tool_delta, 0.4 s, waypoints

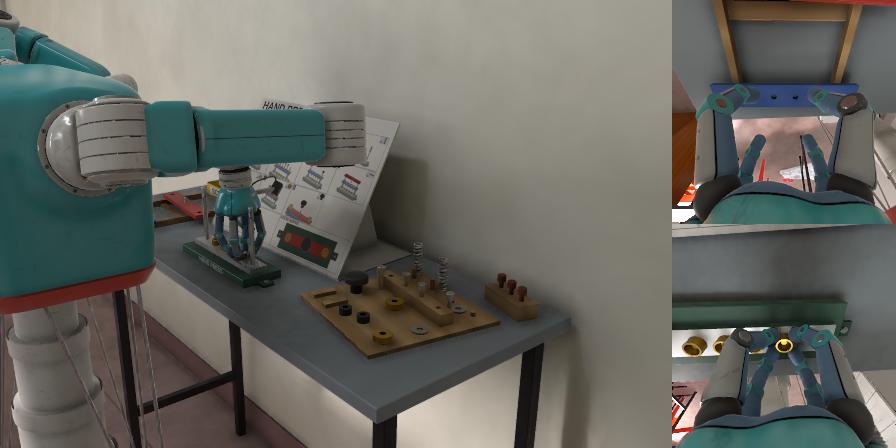R -180 465 1216, 4 100 -5, -13 -4 -99, 19, tips 0 -16 123, 16 0 124, 0 16 123, -16 0 124. L -479 420 1526, 0 100 0, 99 0 -17, 70, tips 0 42 123, 42 0 123, 0 -42 123, -41 0 123. Base. Camera 506, 0 32 95, 100 1 0

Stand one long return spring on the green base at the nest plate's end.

R500500498500500500507t500497499i504500500m500503499r497500500 L500500500500500500501t500501500i500500500m500501500r500500500 B500500500
